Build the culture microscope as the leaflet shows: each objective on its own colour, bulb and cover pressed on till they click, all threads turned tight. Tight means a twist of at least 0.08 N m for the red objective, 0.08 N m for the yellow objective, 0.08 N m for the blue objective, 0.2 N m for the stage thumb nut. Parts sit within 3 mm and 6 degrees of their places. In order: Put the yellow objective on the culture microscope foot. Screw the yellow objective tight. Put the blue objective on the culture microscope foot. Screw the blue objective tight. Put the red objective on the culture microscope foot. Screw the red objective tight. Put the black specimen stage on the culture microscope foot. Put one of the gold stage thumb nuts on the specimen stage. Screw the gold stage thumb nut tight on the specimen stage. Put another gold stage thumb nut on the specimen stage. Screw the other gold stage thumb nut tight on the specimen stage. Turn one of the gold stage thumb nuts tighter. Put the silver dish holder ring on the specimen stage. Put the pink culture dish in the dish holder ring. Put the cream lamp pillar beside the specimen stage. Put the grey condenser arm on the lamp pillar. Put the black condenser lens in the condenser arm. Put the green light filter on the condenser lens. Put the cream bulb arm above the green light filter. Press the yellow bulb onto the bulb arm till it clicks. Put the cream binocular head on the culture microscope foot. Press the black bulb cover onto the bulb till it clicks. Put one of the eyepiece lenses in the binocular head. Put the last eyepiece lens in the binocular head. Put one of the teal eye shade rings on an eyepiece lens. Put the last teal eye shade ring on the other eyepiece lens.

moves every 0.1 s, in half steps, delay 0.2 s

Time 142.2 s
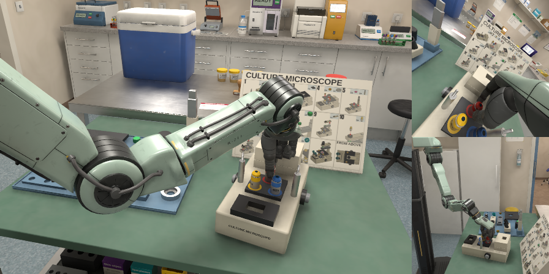C528 R544617425501600501539499592008t519537649i521575650m509554583r487550575e463578353

Rt494498500i506502500
Rt488503500i512498500
Rt485507500i514493500
Rt489509500i510492500
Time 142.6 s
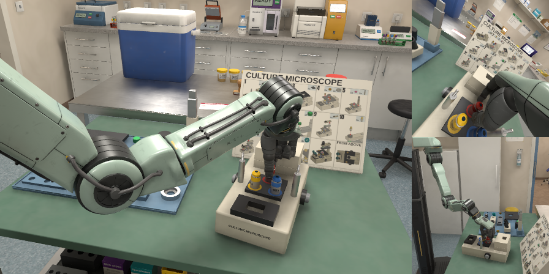C528 R544617425501600501539499592015t518533649i523579650m509554583r487550575e463578353

Rt496508500i503492499
Rt503508499i497492498
Rt507508499i495492498
Rt507504500
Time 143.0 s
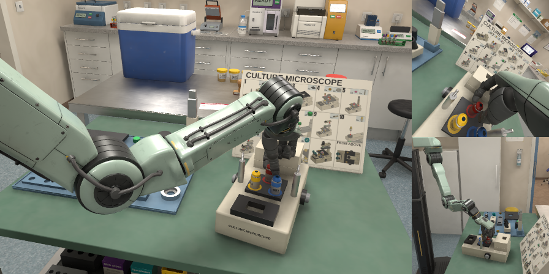C528 R544617425501600501539499592001t503542649i537570650m509554583r487550575e463578353

Rt507503500i496495499
Rt508503500i496495498
Rt508503499i494496498
Rt509503499i494496498
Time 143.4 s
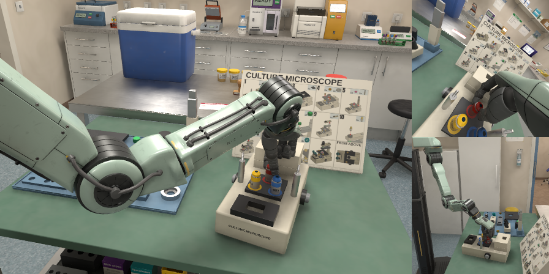C528 R544617425501600501539499592000t506544649i534569650m509554583r487550575e463578353

Rt510503498i494495497
Rt510505498i494494497
Rt509506498i494494498
Rt509507498
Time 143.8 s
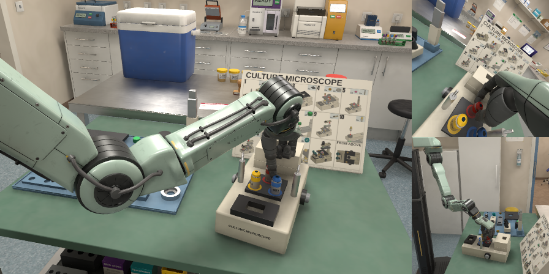C528 R544617425501600501539499592006t512539649i528573651m509554583r487550575e463578353

Rt504499500i497500500
Rt502496500i499503500
Rt501495500i500504500
Rt497497500i504502500
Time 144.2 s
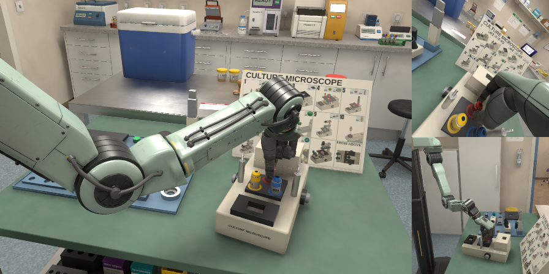C528 R544617425501600501539499592009t519537649i521576650m509554583r487550575e463578353

Rt490501500i509499500
Rt485505500i513495500
Rt486508500i513493500
Rt493508499i507493499
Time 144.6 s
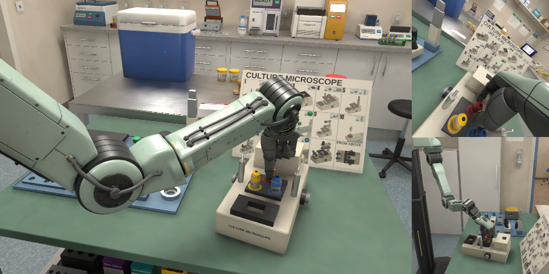C528 R544617425501600501539499592014t515533649i526578651m509554583r487550575e463578353

Rt501509499i500492498
Rt506509499i495491498
Rt507507500i495492499
R500500500t507503500i496495499
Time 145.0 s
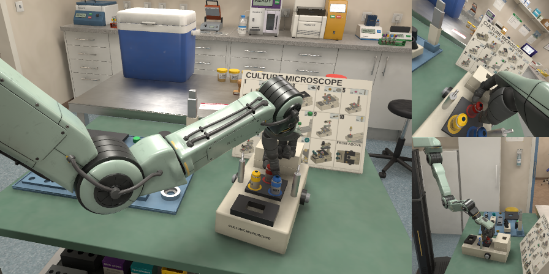C528 R544617425501600501539499592000t503542648i537570650m509554583r487550575e463578353

Rt507503500i496495498
Rt508502500i495496498
Rt509503499i494496498
Rt510503499i494496498
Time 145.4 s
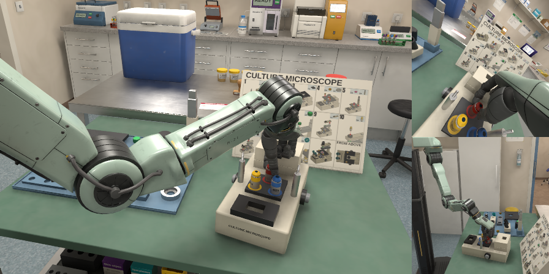C528 R544617425501600501539499592000t507543649i534569651m509554583r487550575e463578354

Rt510504498i493495497
Rt510505498i494494497
Rt509506498i495493498
hold
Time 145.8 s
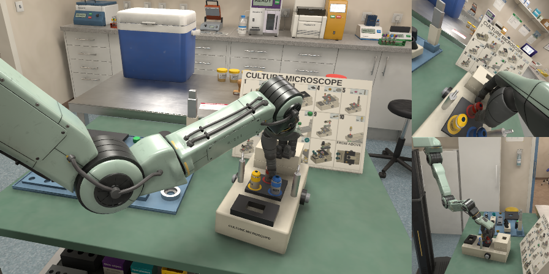C528 R544617425501600501539499592006t513539649i527574651m509554583r487550575e463578353

Rt503498500i499502500
Rt501495500i500504500
Rt499496500i502504500
Rt493499500i507501500
